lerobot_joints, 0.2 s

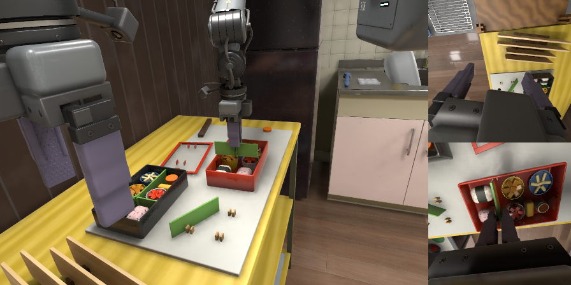R joints 103 15 -127 116 -54 -3 12, 368 -80 969, 0 0 -100, -12 -99 0, 13. L joints 142 64 -144 112 -78 17 -166, 420 420 1151, 0 0 -100, 90 -43 0, 94. Torso joints 685. Base. Camera 244 593 1279, 24 -88 -41, -97 -23 -8
{"right_j1.pos": 102.5, "right_j2.pos": 15.3, "right_j3.pos": -127.1, "right_j4.pos": 115.7, "right_j5.pos": -54.4, "right_j6.pos": -2.8, "right_j7.pos": 12.4, "right_grip.pos": 14, "left_j1.pos": 141.9, "left_j2.pos": 63.8, "left_j3.pos": -143.7, "left_j4.pos": 111.9, "left_j5.pos": -77.9, "left_j6.pos": 16.9, "left_j7.pos": -165.5, "left_grip.pos": 100, "t1.pos": 684.7, "forward.pos": 0.0, "left.pos": 0.0, "turn_left.pos": 0.0}

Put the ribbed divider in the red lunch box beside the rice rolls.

{"right_j1.pos": 102.2, "right_j2.pos": 15.3, "right_j3.pos": -127.1, "right_j4.pos": 114.9, "right_j5.pos": -54.4, "right_j6.pos": -1.9, "right_j7.pos": 12.1, "right_grip.pos": 10, "left_j1.pos": 141.9, "left_j2.pos": 63.8, "left_j3.pos": -143.7, "left_j4.pos": 111.9, "left_j5.pos": -77.9, "left_j6.pos": 16.9, "left_j7.pos": -165.5, "left_grip.pos": 100, "t1.pos": 684.6, "forward.pos": 0.0, "left.pos": 0.0, "turn_left.pos": 0.0}
